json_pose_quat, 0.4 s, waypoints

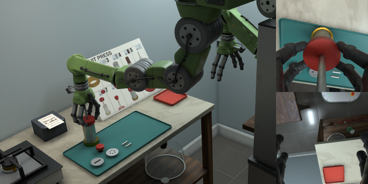R 322 -217 220, 0 0 -100, 0 100 0, 126, tips 18 -74 147, 18 74 147, -18 74 147, -18 -74 147. L 594 355 124, 1 1 -100, 27 -96 -1, 46, tips 20 31 145, 18 -32 145, -18 -31 145, -18 30 145. Base. Camera -708 995 947, 73 -51 -45, -61 -78 -10
{"right": {"position": [0.322, -0.217, 0.220], "rotation": [0.000, 0.000, 1.000, 0.001], "gripper": 0.126, "thumb": [0.018, -0.074, 0.147], "index": [0.018, 0.074, 0.147], "middle": [-0.018, 0.074, 0.147], "ring": [-0.018, -0.074, 0.147]}, "left": {"position": [0.594, 0.355, 0.124], "rotation": [0.004, -0.991, -0.136, -0.005], "gripper": 0.046, "thumb": [0.020, 0.031, 0.145], "index": [0.018, -0.032, 0.145], "middle": [-0.018, -0.031, 0.145], "ring": [-0.018, 0.030, 0.145]}, "base": [0.000, 0.000, 0.000]}

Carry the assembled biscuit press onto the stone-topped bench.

{"right": {"position": [0.323, -0.216, 0.220], "rotation": [-0.001, 0.000, 1.000, 0.000]}, "left": {"position": [0.591, 0.355, 0.122], "rotation": [0.003, -0.991, -0.131, 0.001], "gripper": 0.032, "thumb": [0.019, 0.023, 0.144], "index": [0.018, -0.021, 0.143], "middle": [-0.018, -0.020, 0.143], "ring": [-0.018, 0.020, 0.143]}}
